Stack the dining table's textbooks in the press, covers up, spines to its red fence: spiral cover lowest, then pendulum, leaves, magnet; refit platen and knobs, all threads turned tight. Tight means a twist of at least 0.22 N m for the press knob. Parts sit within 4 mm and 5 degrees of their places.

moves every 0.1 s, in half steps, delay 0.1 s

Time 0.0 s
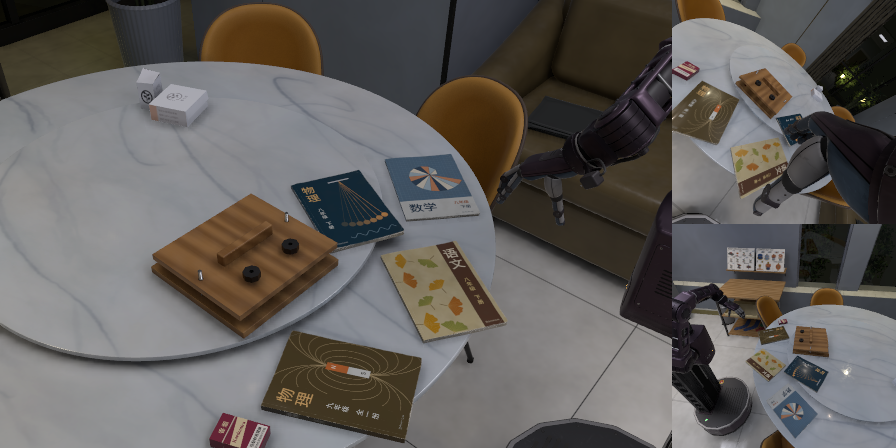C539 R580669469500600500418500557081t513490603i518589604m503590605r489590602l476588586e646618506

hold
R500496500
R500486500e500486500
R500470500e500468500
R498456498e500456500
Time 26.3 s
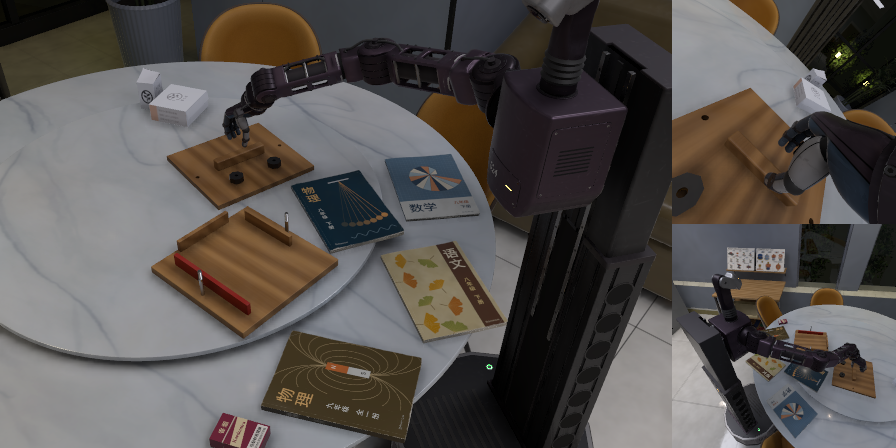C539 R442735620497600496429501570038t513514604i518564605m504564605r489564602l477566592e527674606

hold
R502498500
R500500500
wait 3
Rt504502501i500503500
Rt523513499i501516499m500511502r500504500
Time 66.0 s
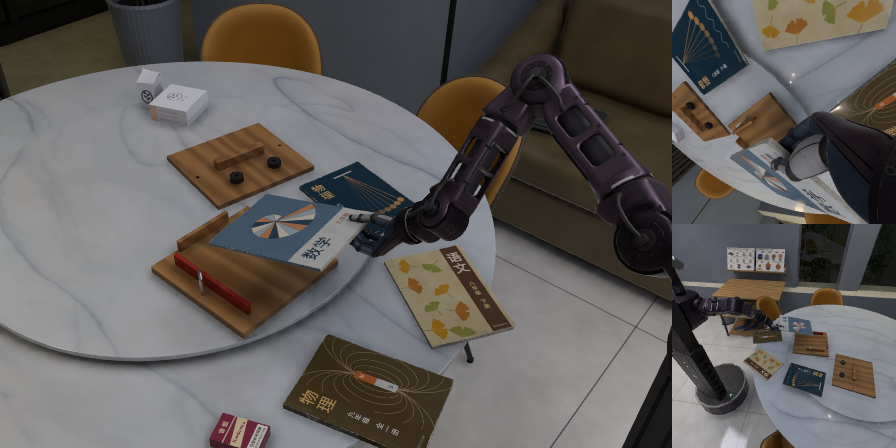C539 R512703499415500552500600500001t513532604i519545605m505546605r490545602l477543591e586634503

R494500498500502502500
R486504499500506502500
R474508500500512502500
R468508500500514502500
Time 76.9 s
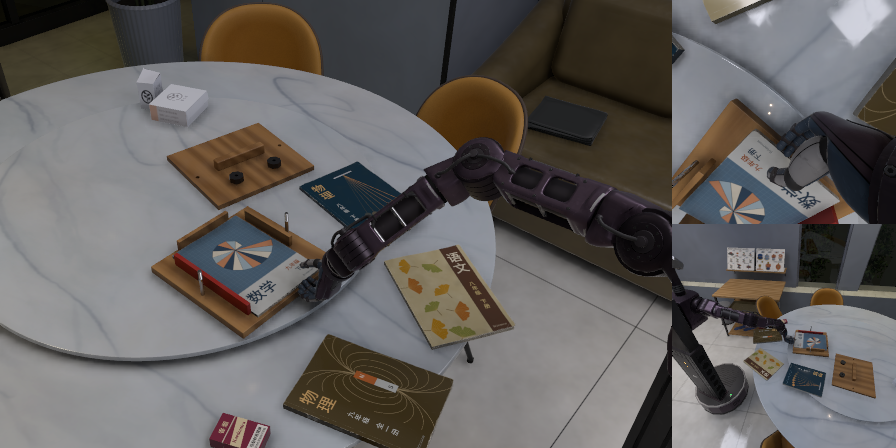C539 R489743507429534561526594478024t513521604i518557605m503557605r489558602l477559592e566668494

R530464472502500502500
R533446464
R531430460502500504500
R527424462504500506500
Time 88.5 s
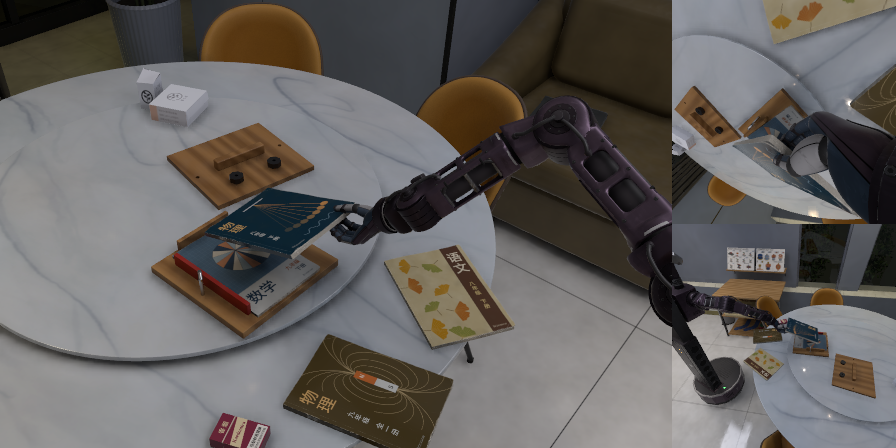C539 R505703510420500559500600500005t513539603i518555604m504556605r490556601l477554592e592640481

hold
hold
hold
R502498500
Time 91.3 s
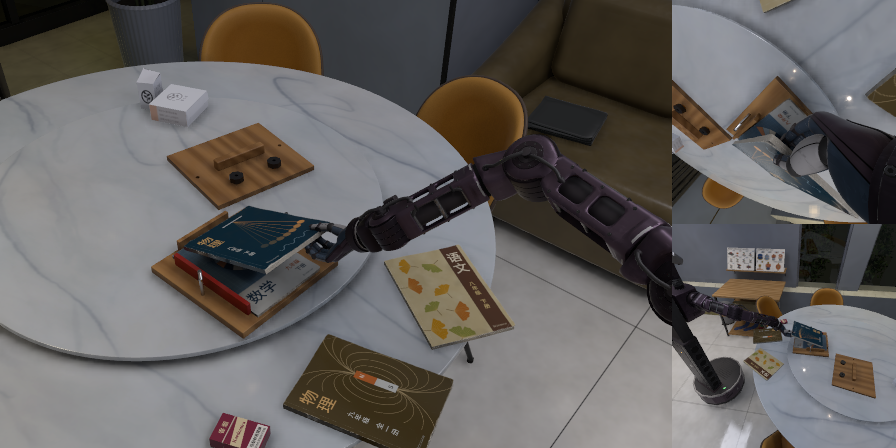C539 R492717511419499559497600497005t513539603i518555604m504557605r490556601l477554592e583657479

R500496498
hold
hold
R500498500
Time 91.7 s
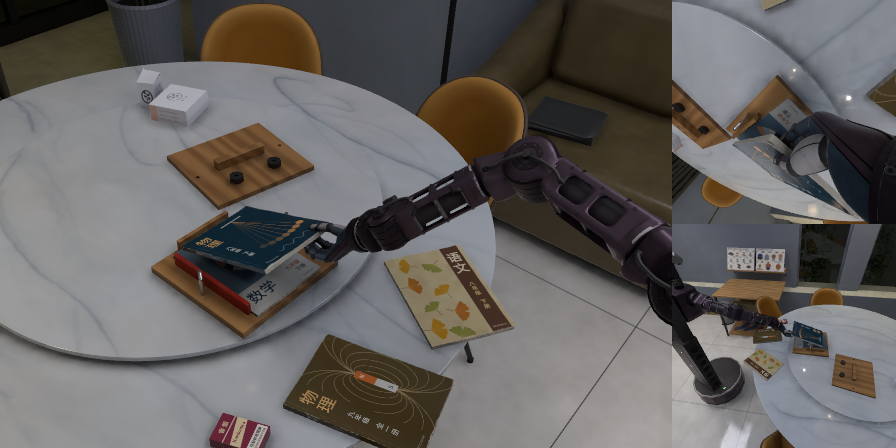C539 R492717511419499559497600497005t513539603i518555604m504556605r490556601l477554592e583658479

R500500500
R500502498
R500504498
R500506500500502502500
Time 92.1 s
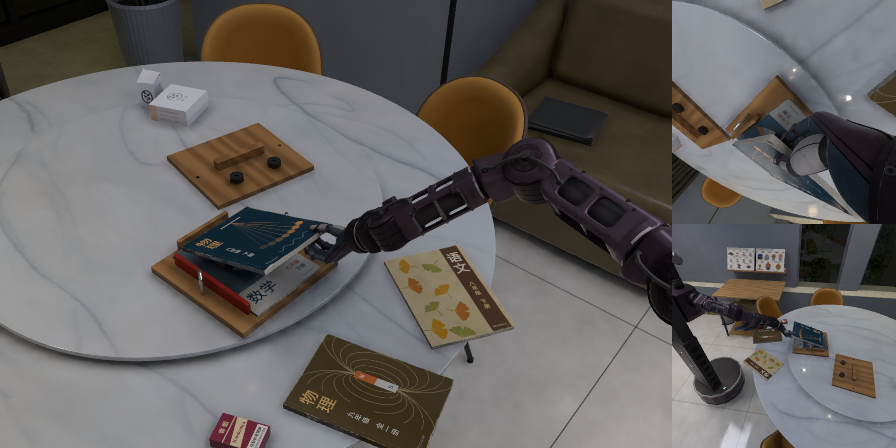C539 R492718511419499559497600497005t513539603i518555604m504556605r490556601l477554592e583658479

R500508500
R500508498t507534475m500487495l500501500
R502508498
R502510498
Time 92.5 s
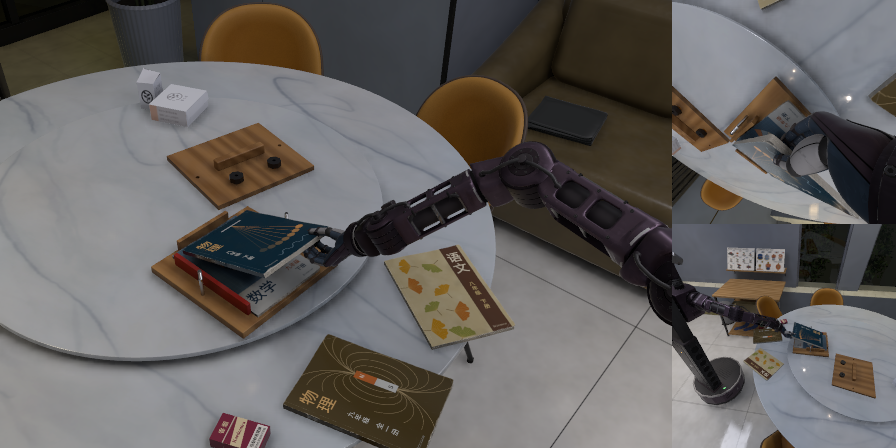C539 R492720512419500559497600497005t513539603i518555604m504556605r490556601l477554592e582660479

R502516498
R502522498500500502500r500497500l500499500
R502528498498500500500
R504534496496500496500
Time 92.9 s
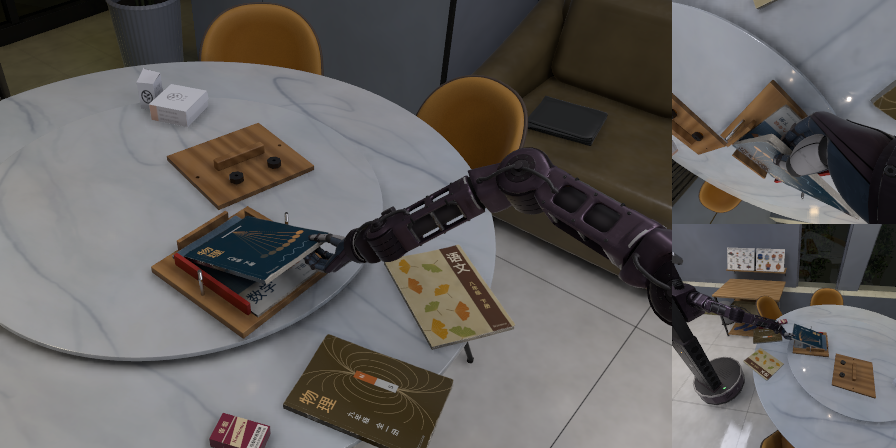C539 R492726512419501559498600496005t513539603i518555604m504556605r490556602l477554592e581664478

R506540494495500492500
R508544493495500488500r500495499
R507546491493500486500
R507546491493500484500
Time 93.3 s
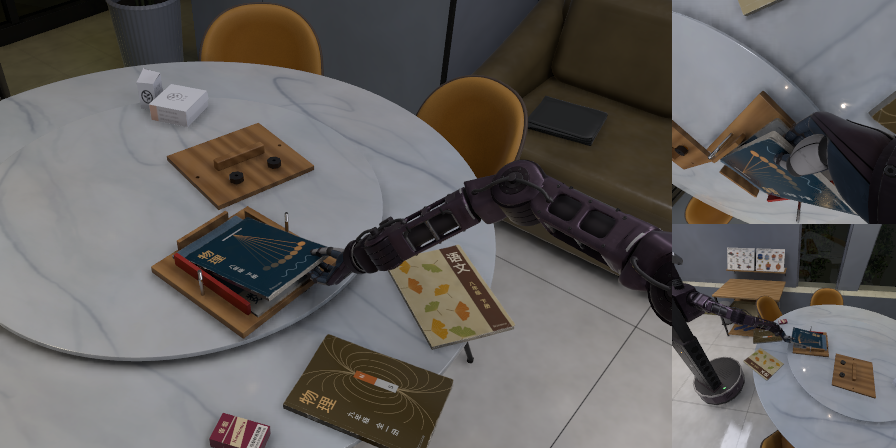C539 R493734511420508559505600493003t513540603i518556604m503556605r490556602l477555592e579668477

R507542491493500486500
R508532493493500490500t506531477i499486496r500494498l501496499
R506520496496500494500
R504508496498500496500t506529478i499484495r500493498l501495499
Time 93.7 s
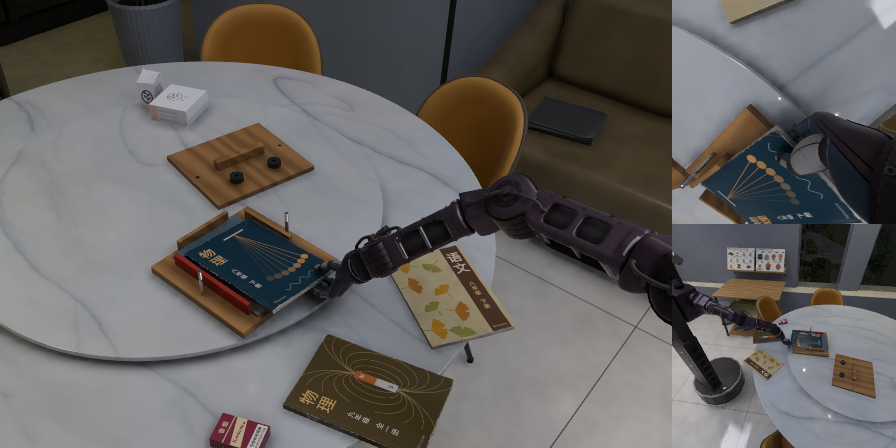C539 R494742510421518559514598489002t514542602i517558605m503557605r489556602l477556592e578673474

R504500496
hold
Rt505528479i500483494r501494498
R502498498498500500500
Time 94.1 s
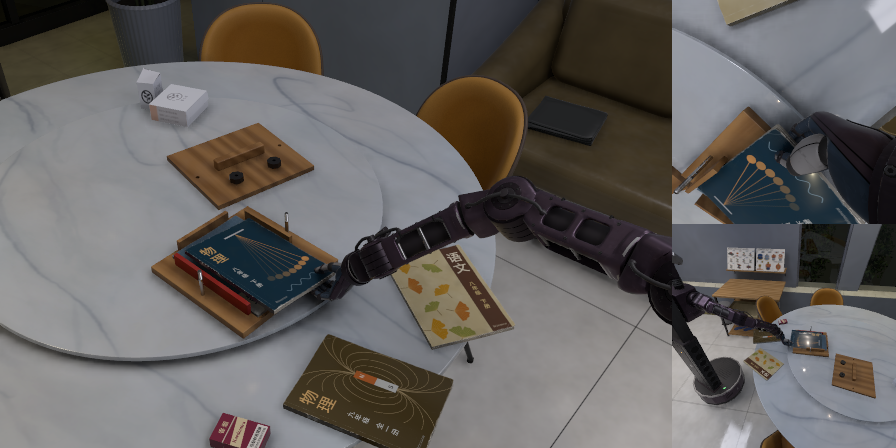C539 R494743510421519559515598489002t515543601i517558605m503556605r489555602l477555592e577674474

hold
Rt504527480
hold
R502498496498500500500t502515492i500491498m501493498r500497499l500498500
R502498496498500498500t501500500i500500501m500499500r500499500l501500500
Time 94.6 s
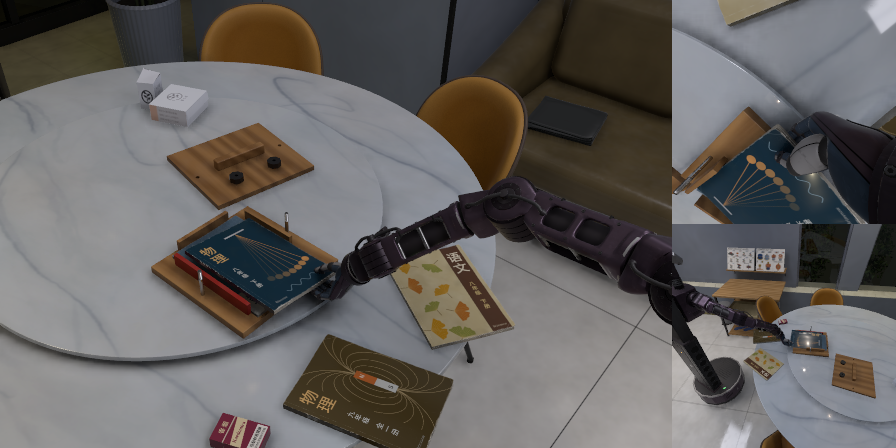C539 R494743510421520559516598489002t515542601i517558605m503556605r489555602l477555592e577674474

R502500498496500494500t500498500i500502500m500502500r500502500l500502500
R502500500493500490500t500497500i500505500m500504500r500504500l500503500
R502500500491500491500t500483501i500511500m500510500r500506499l500505500
R502498498489500489500t499476501m500510499r501508499l500506500
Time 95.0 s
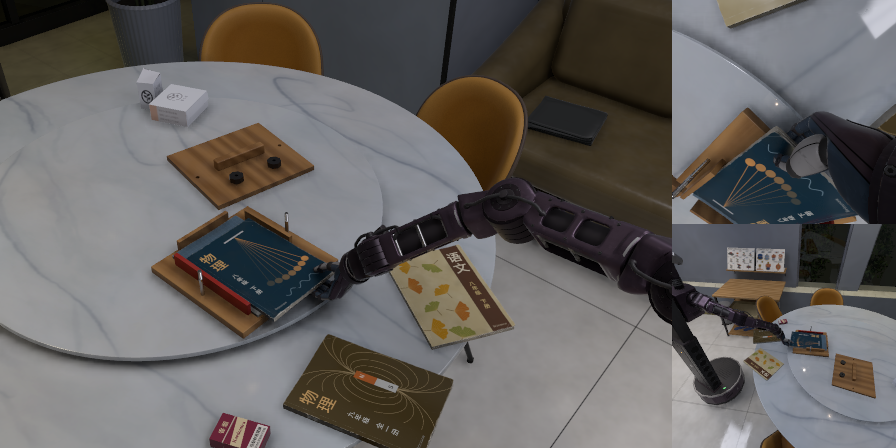C539 R494744510422524558520597486008t514539602i517559605m503559606r489559603l477560592e576674473

R504498496491500491500t499481502i500503500m500504500r500507500l500506499
R506500494493500492500i501496500m500497500r500501500
R511500489496500494500i501495500r500497500l499500500
R521498480r500497500
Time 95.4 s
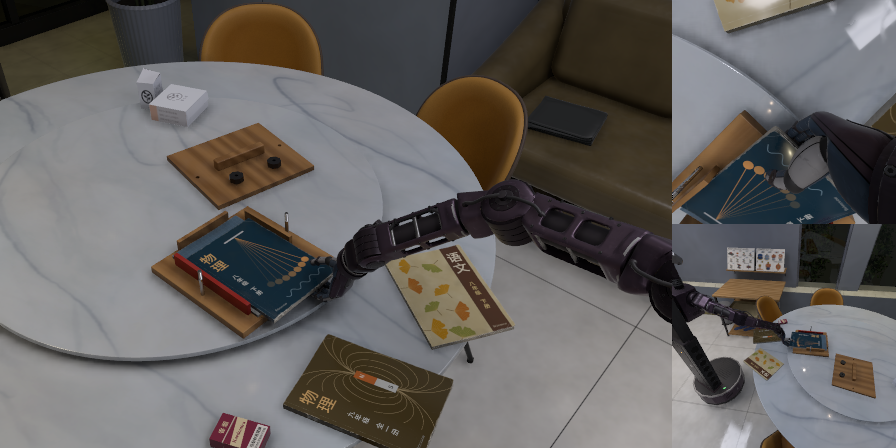C539 R495744510424533557526594480037t513517604i517566605m503566605r489566602l477567592e575675472

R532498474l500498500
R538498467
R530496468
R516492469
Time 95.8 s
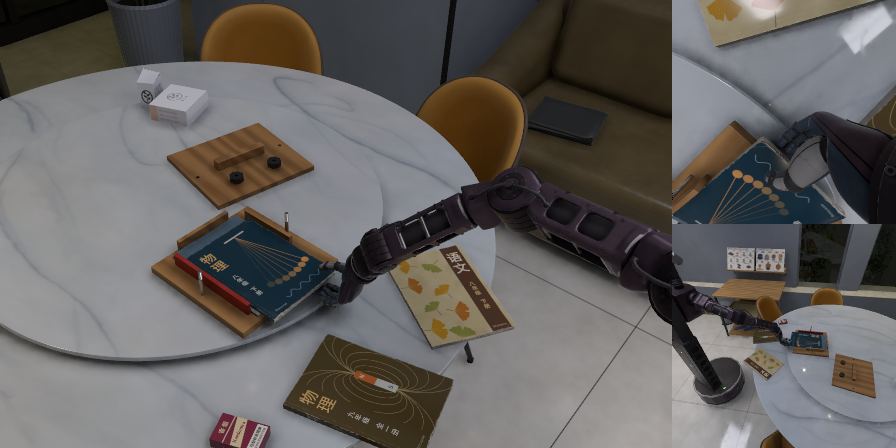C539 R500744505425534556527594480035t513516605i518563606m503563605r489563602l477565592e579669476

R498486474
R481480481
R469482492
R462486503
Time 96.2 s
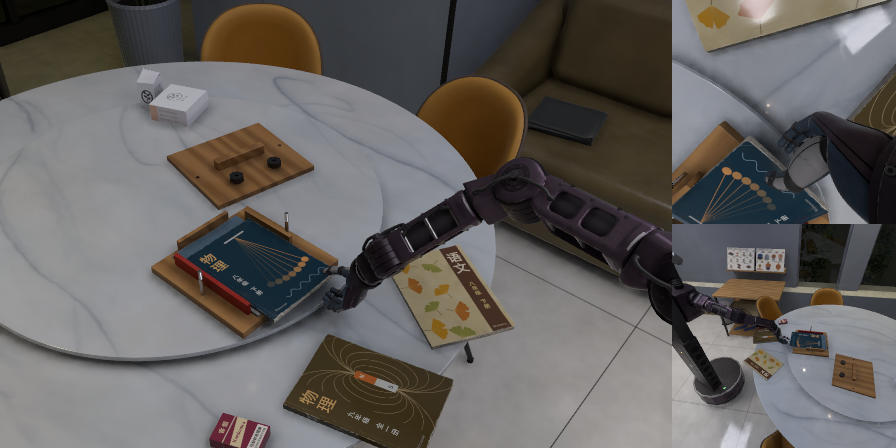C539 R500742500425534556527594479034t513516605i518563606m503563605r489563602l477565592e579667477

R461492513
R459496517
R463498517
R469498514
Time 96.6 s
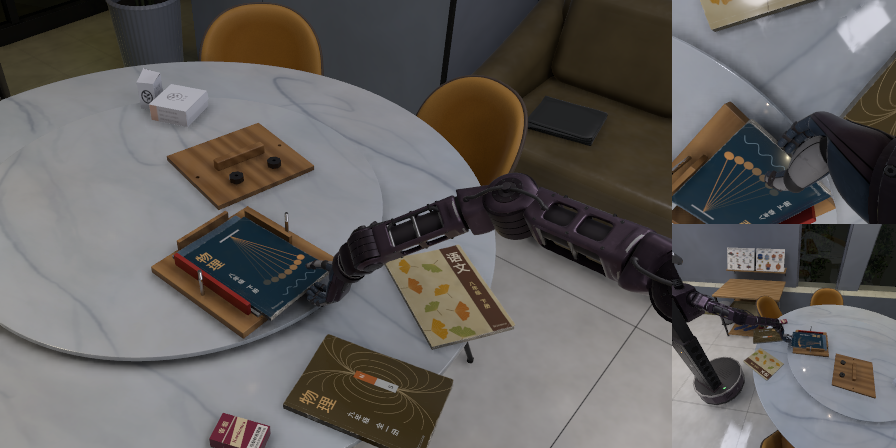C539 R492740503425535556528594479035t513516605i518563606m503563605r489563602l477565592e575673473

R479498510
R486498505
R498496498
R508492493
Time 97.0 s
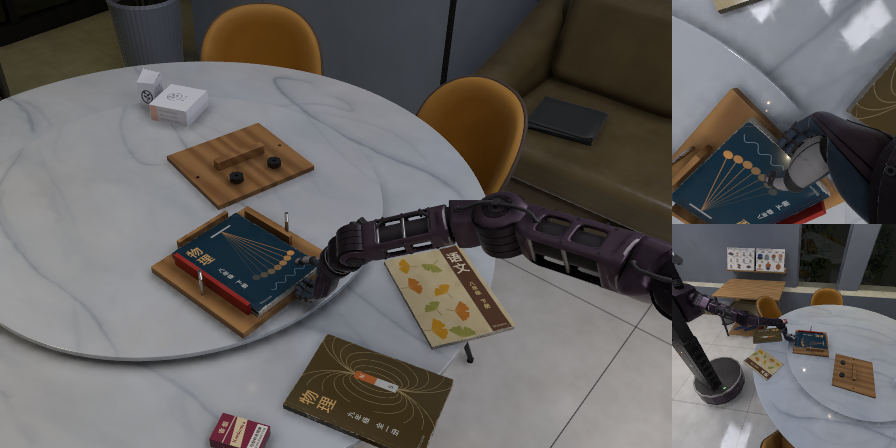C539 R487740505425535556528594479035t513516605i518563606m503563605r489563602l477565592e571678468

R521482484502500502500
R534464471
R544448465502500504500
R546434465502500504500
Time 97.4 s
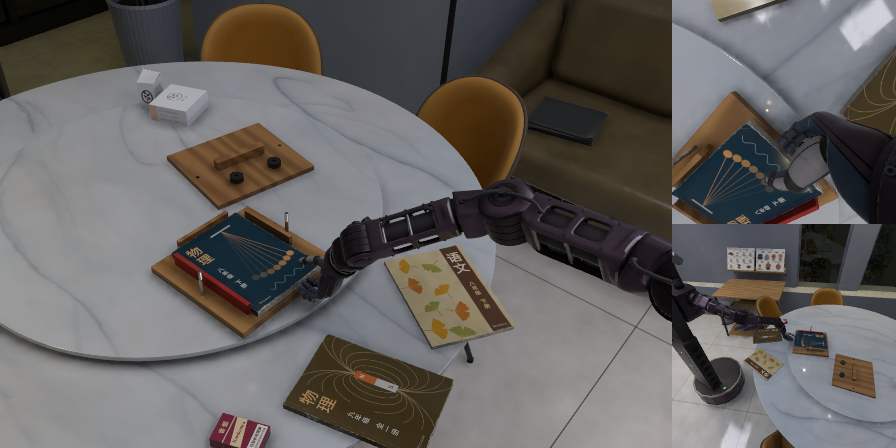C539 R490737502425534556527594480034t513516605i518563606m503563605r489563602l477565592e575672473

R538436469502500504500
R526448478502500504500
R515470487
R508486493
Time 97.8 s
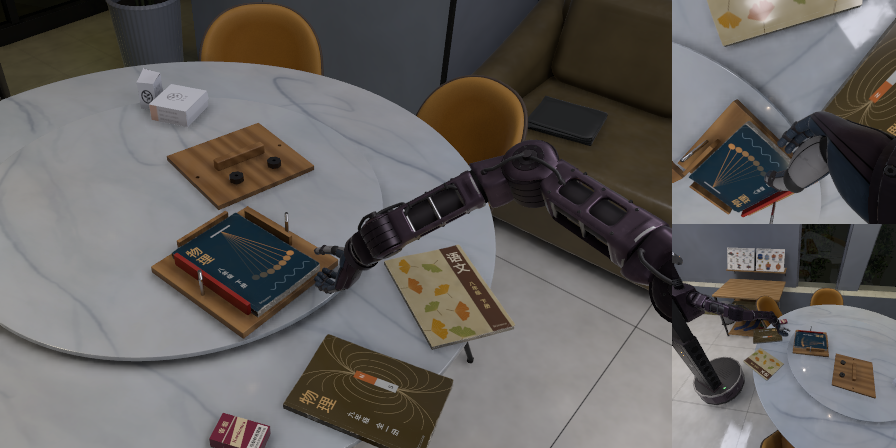C539 R498724496423530557524595482034t513516605i518563606m503563605r489563602l477565592e582658479

hold
hold
hold
B500503497
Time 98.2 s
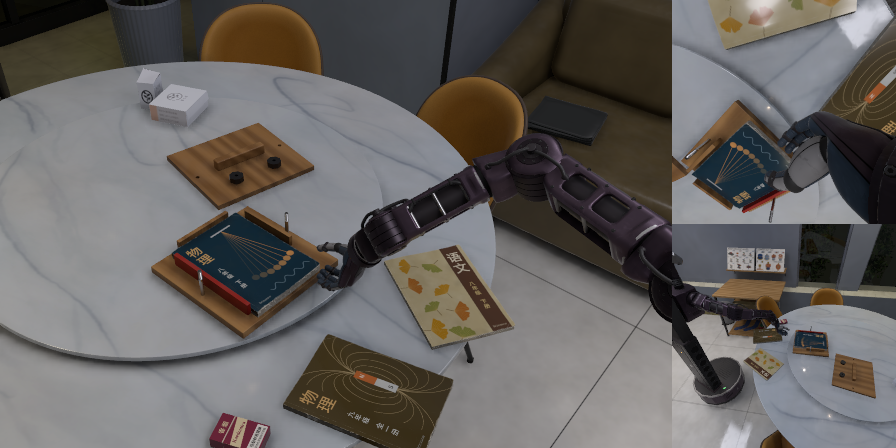C539 R498723496423530557524595482034t513516605i518563606m503563605r489563602l477565592e583657479

B499512490
B498526479
B498539468
B498550459
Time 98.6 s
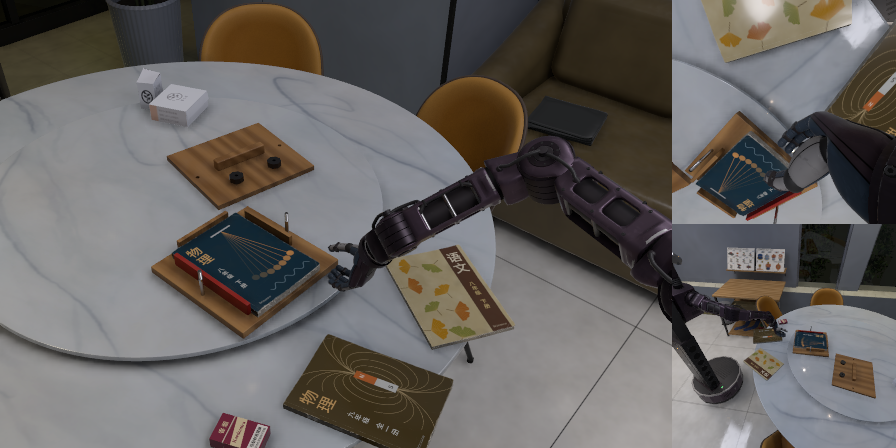C539 R510723496427530561523595480034t513516605i518563606m503563605r489563602l477565592e594657475

B497557453
B497562449
B498563448
B498560449
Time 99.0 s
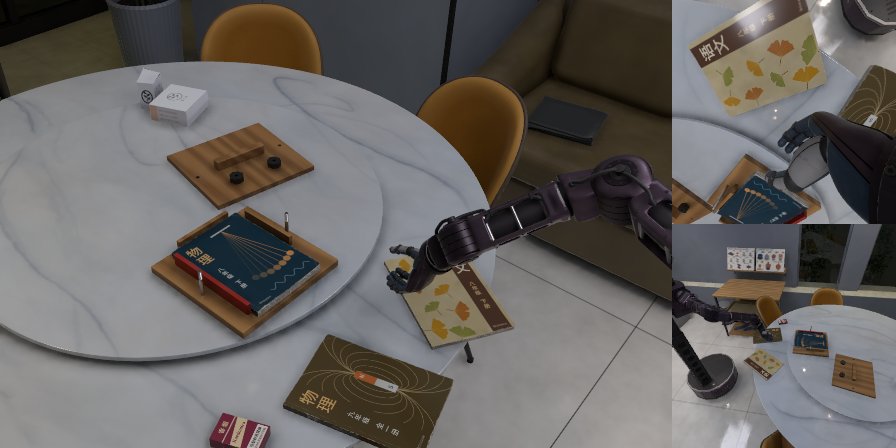C539 R536722494435530570520595478034t513516605i518563606m503563605r489563602l477565592e613657465

B498555454
B498548460
B498537469
B498525479
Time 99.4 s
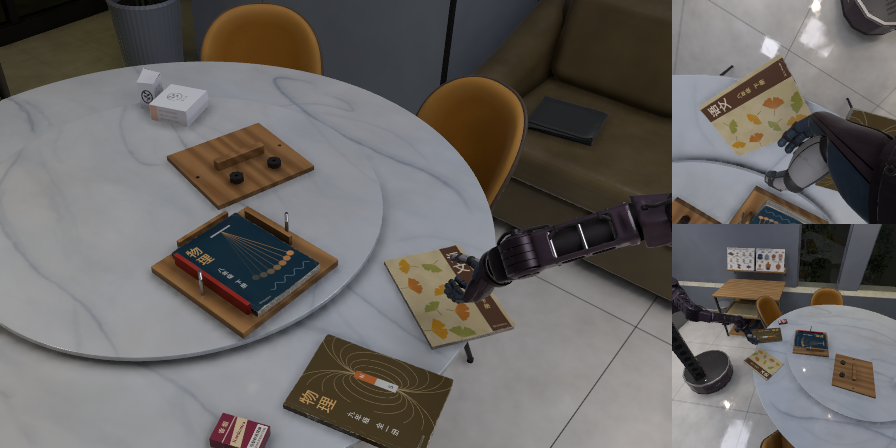C539 R562722489445530578517596476034t513516605i518563606m503563605r489563602l477565592e636657449

B499511491
hold
hold
hold
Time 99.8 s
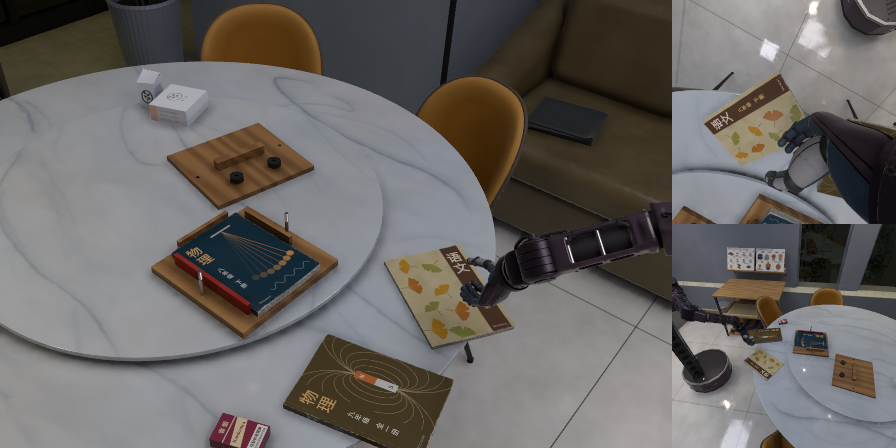C539 R567723488447530579516595475034t513516605i518563606m503563605r489563602l477565592e641657444

R502494494502500500500
hold
hold
hold
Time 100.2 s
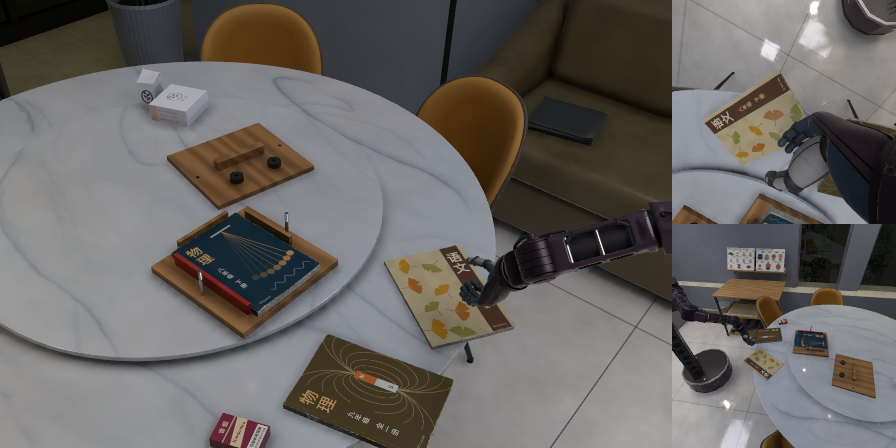C539 R567722487447529579516596476034t513516605i518563606m503563605r489563602l477565592e641657444

hold
hold
R511508491502504502500i500499500r500498500l500498500
R527520484504510502500t500507498i499496499m500498499
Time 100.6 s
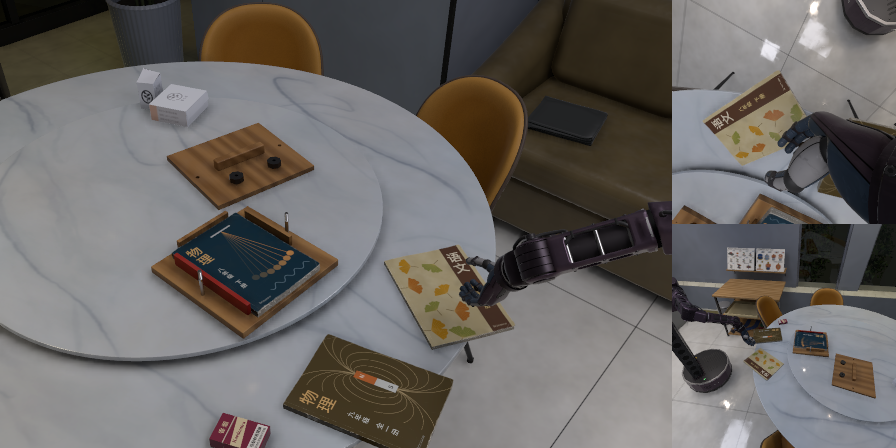C539 R567723488447529580516596476034t513516605i518563606m503563605r489563602l477565592e641657444

R546538473508516503500t500501500i500499500m500499500r500498500l500498500
R562552465512522505500t500510498i500495499m500497499
R571562461515526507500t500498500i500501500m500501500
R569568459515526507500i500501500m500499500
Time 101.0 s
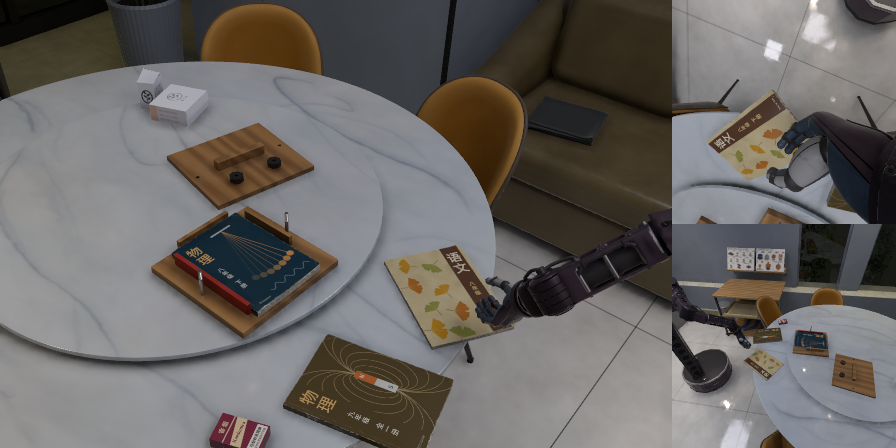C539 R578731482457522588511598481025t513522604i518559605m503561605r489561602l477563592e643656444

R556576464515522507500t499495501i500502501
R542582471517516509500
R523584480519508509500
R511582485517504507500
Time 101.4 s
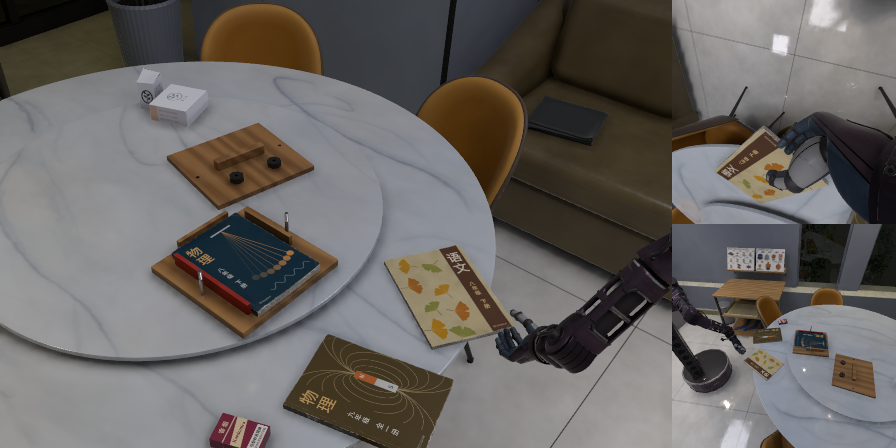C539 R589747476468509594503600491031t512518604i518561606m503560605r489561602l477563592e640665443

R503564488512500503500
R501542492508500501500
R502520494506500502500
hold
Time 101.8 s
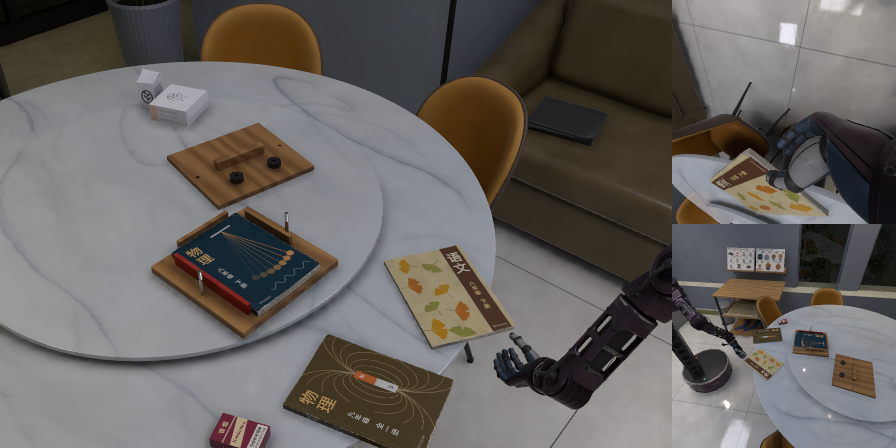C539 R590759475469500595500600500031t512518604i518561606m503560605r489561602l477563592e636679440

R502498498500500500500
R500498500
hold
R498498502
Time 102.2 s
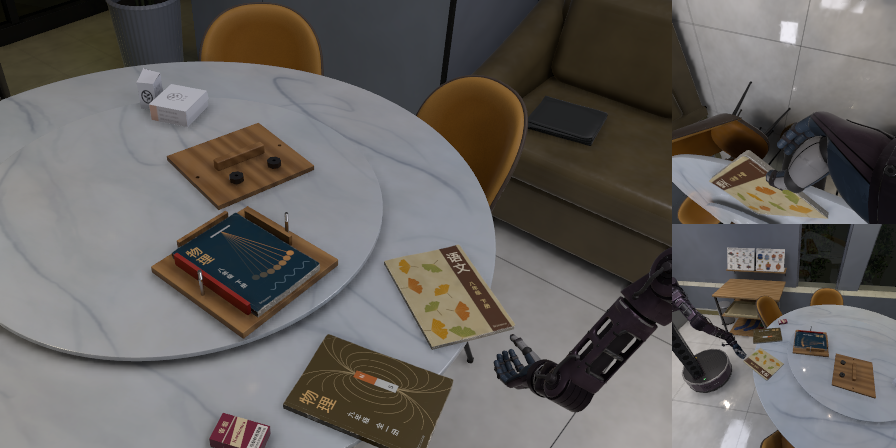C539 R590759474469500595500600500031t512518604i518561606m503560605r489561602l477563592e636680440

R497498508
R493498519
R490500531
R487500539
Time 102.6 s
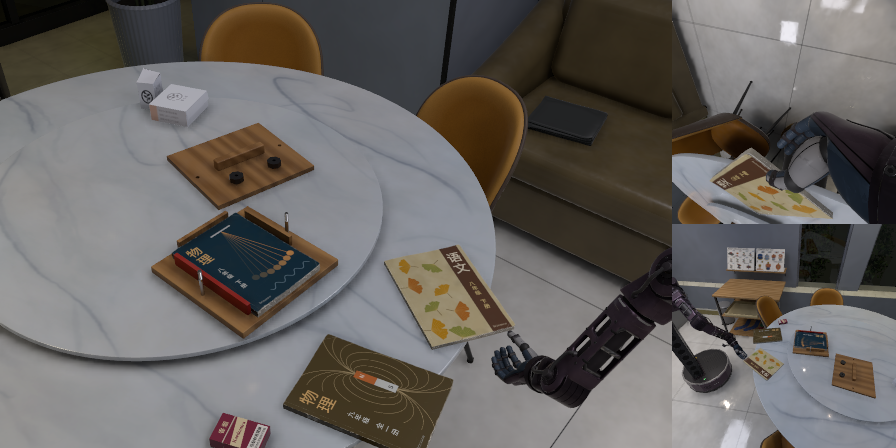C539 R589759477469500595500600500031t512518604i518561606m503560605r489561602l477563592e636680440

R485498543
R485498541
R487498539
R488500535
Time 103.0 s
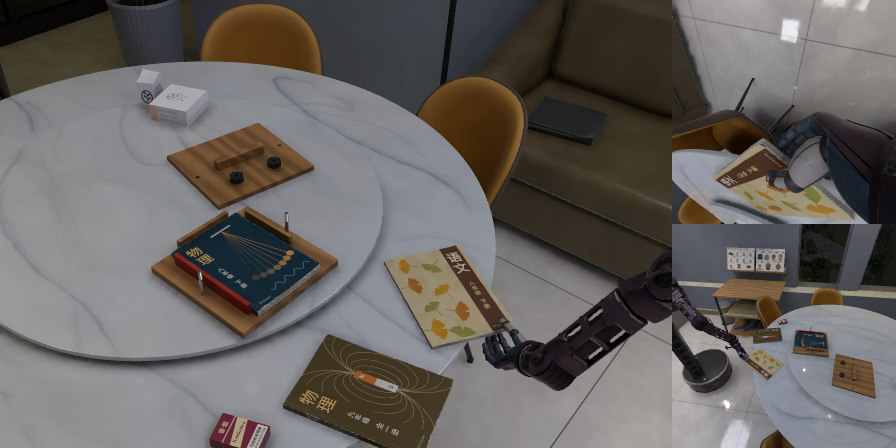C539 R586759486469500595500600500031t512518604i518561606m503560605r489561602l477563592e635681439

R492498525
R495498512
R498498504
hold
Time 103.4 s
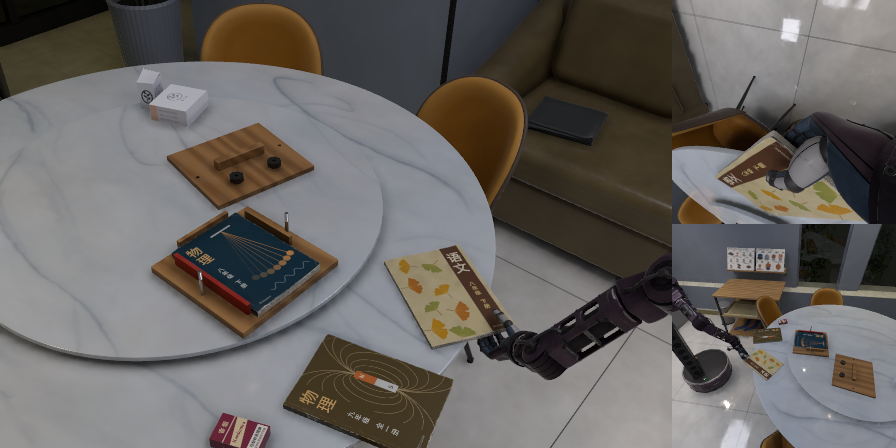C539 R584759491469500595500600500031t512518604i518561606m503560605r489561602l477563592e634682438

hold
Rt500505500i500493499m500496500r500495500l500495500
hold
Rt500505500i500494500m500496500r500495500l500495500
Rt500504500i500496500m500496500r500495500l500495500
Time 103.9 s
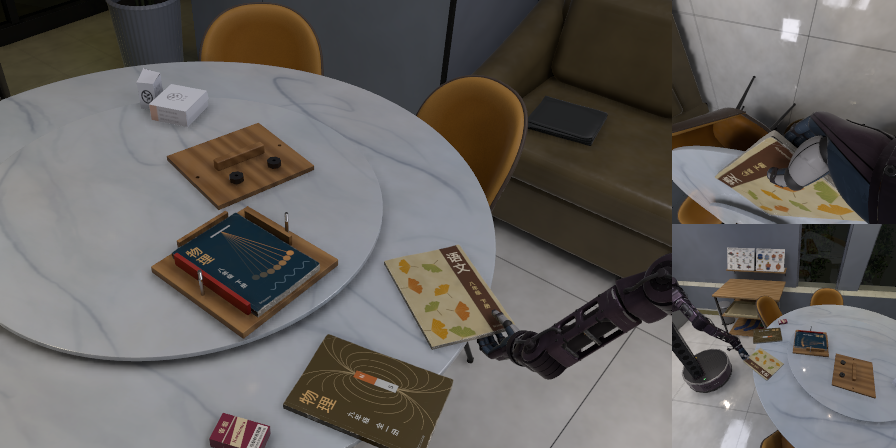C539 R584759491469500595500600500022t512522604i518555605m503557605r489557602l477559592e634683438

Rt500504500i500496500m500496500r500495500l500495500
Rt500504500i500495500m500496500r500495500l500495500
Rt500504500i500495500m500496500r500495500l500495500
Rt500504500i500501500m500496500r500495500l500495500
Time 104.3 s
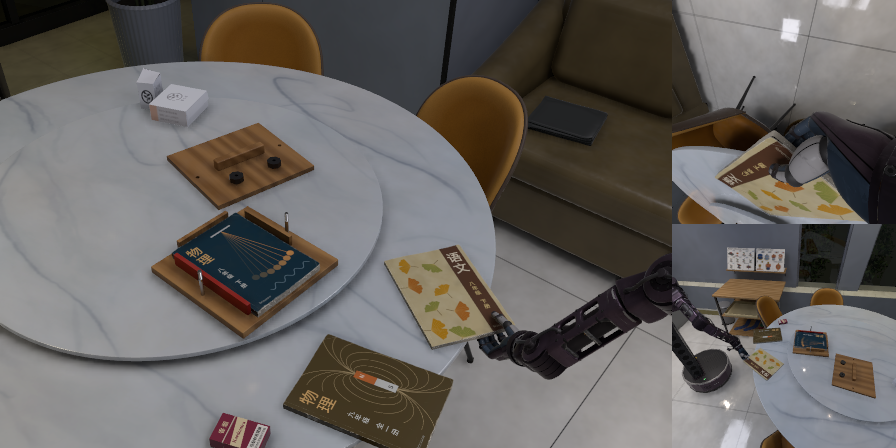C539 R584759491469500595500600500013t513526604i518551606m503552605r489551602l477553592e634683438

Rt500504500i500501499m500495500r500501500l500495500
Rt500504500m500495500r500502500l500495500
Rt500504500i500501500m500501500l500499500
Rt501507498i500497500m500498499r500498499l500499500
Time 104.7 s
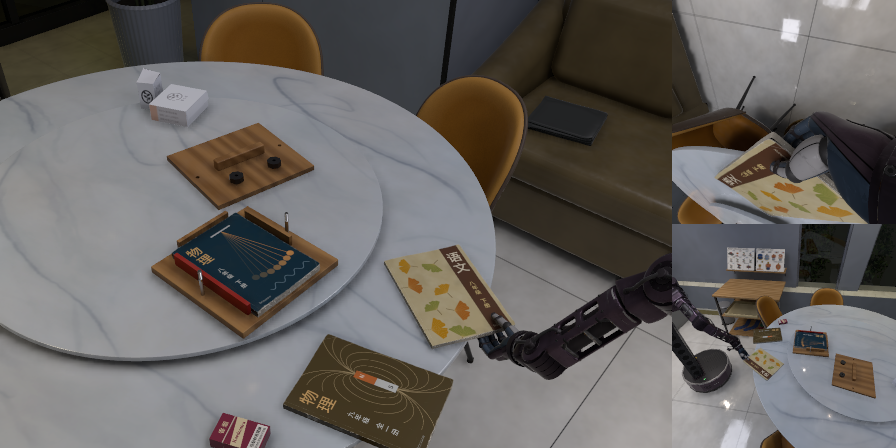C539 R584759491469500595500600500008t513530605i518551605m503549606r489551602l477548592e634683438

Rt503522490i499489496m500493496r501496499l500498499
Rt505532481i499482492m501488494r501495498l501496499
R500496498t505534478i499482491m501487493r501495498
R502486496i499482492m501487494l501496499
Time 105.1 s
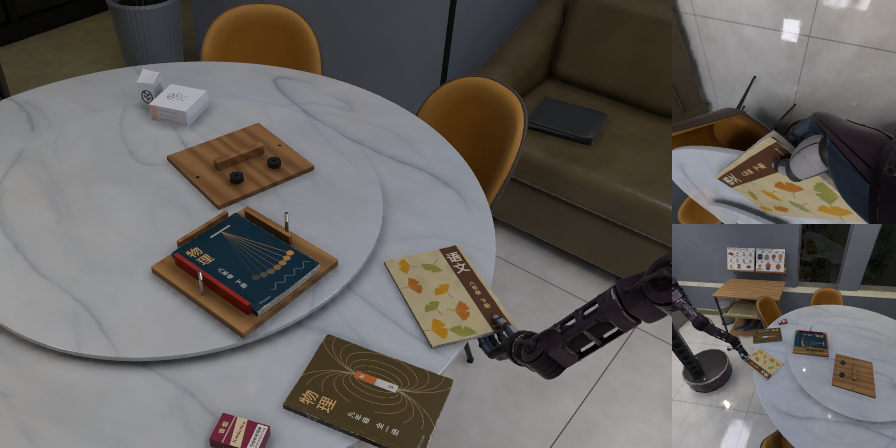C539 R584759492469500595500600500003t513533604i518549604m504549605r490550602l477549592e634683438

R502474498
R502454498l501495499
R500434500
R500418500
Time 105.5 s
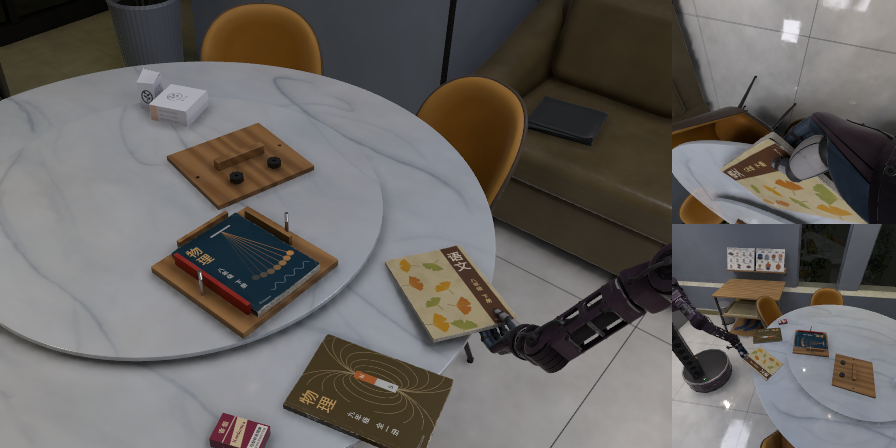C539 R584753491469500595501600500003t513533604i518548604m504549605r490549602l477547592e635678440

R500410498
R500402498
R500394500
R500390500
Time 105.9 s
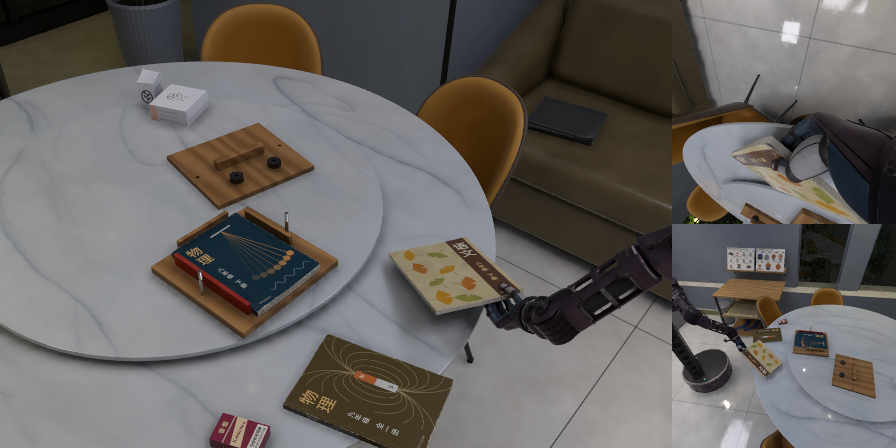C539 R584734491469501595501600499004t513532604i518548604m504549605r490548601l477546592e640664443

R500386500
R500388500e536440499
R500398500
R500420500
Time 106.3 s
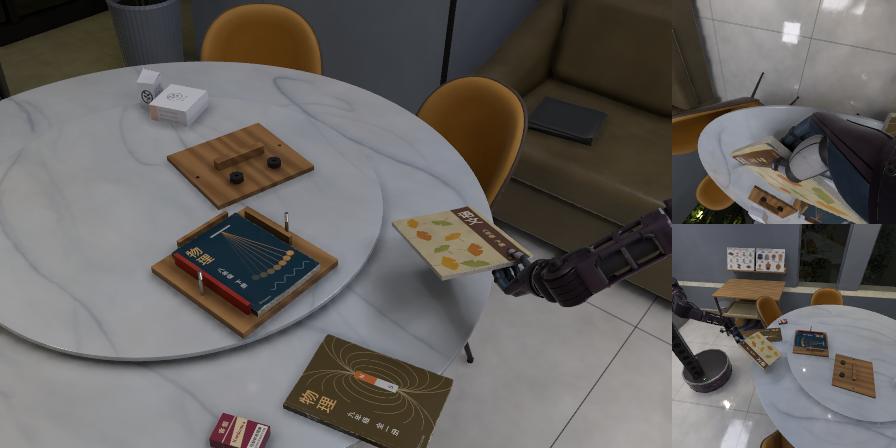C539 R585710491469501595501600499004t513532604i518548604m504549605r490549601l477546592e648647444

R498444500
R498472498
R500488498
hold
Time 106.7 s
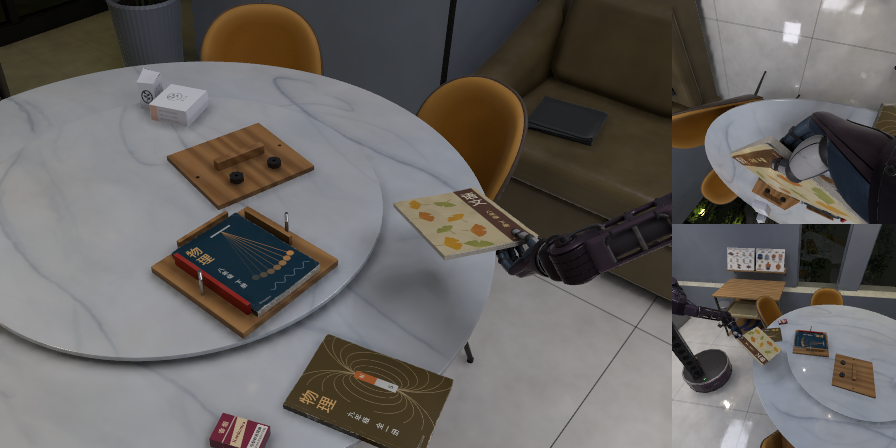C539 R584703491469501595501600499004t513532604i518548604m504549605r490548601l477546592e650643443

Rt505535478i499484493r500498499
hold
R500498498504500504500 B500498502
B499491510
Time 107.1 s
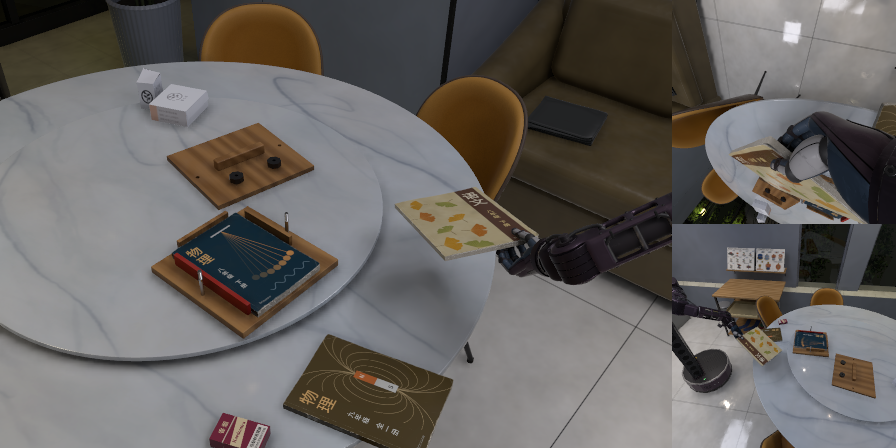C539 R584703491469501595501600499004t514532604i521547604m505549605r490549601l478546592e651643443

B497481521
B496471531
B496463541
Ri496485493l502497499 B496455549
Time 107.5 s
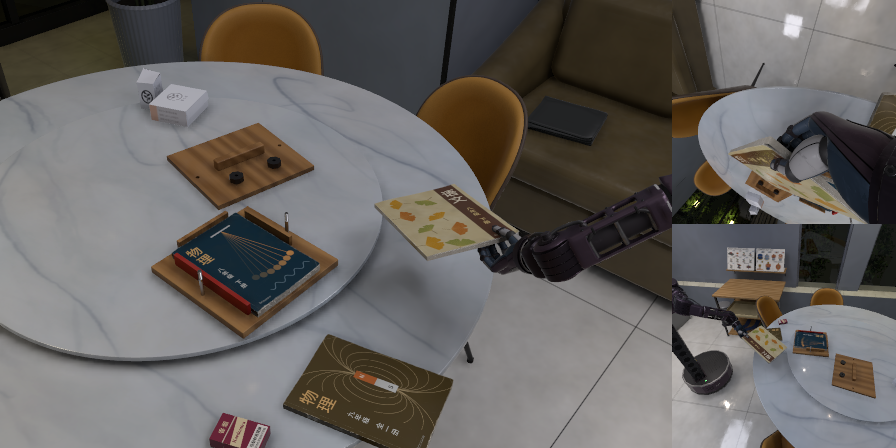C539 R573703494462500593500600500004t514532604i521547604m505549605r490549601l478546592e644643449

B495450555
B495446559
B495444561
B495443562
